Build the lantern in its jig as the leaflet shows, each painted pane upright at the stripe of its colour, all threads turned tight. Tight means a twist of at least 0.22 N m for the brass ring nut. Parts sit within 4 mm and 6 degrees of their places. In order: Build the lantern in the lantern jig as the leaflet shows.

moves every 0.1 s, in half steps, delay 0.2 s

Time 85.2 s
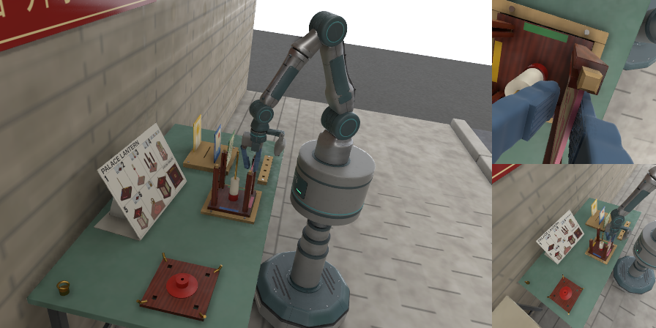C531 R532708575501600500598499481016e582565595

hold
hold
hold
R502478502
R502456502500500500503
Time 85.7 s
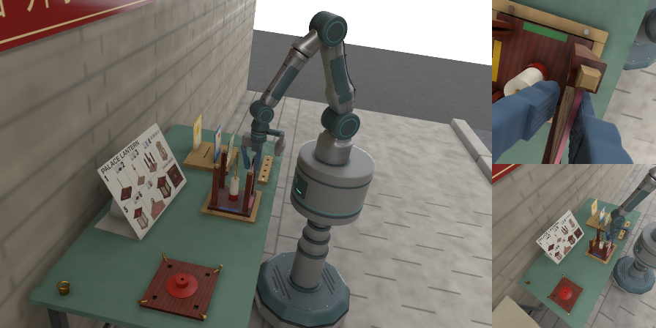C531 R532708575501600500598499481016e582565595

R503428504
R500414510500500500504
R487436547
R472472589500500500500
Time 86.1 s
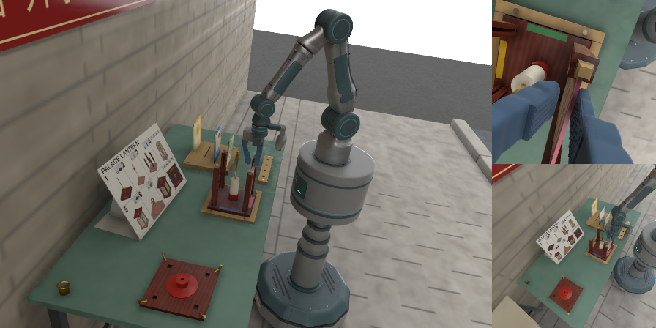C531 R532700575501600500598499481019e589562597

R465498613
R463508617
R467512614
R467512614
